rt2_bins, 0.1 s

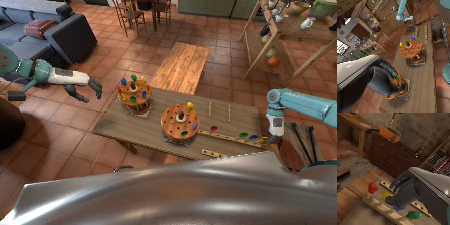R 241 -565 184, -9 -22 -97, -93 36 0, 24, tips 15 27 125, 21 66 126, 4 66 125. L 408 249 425, 0 0 -100, -39 92 0, 28, tips 15 -25 125, 22 -68 126, 4 -68 125. Base. Camera 87 -9 782, 52 -7 -85, -13 -99 0

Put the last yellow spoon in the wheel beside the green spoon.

0 128 127 122 128 128 128 190 128 128 128 128 128 128 128 128 128 128 128 128 128 128 128 180 128 128 128 128 128 128 128 128 128 128 128 128
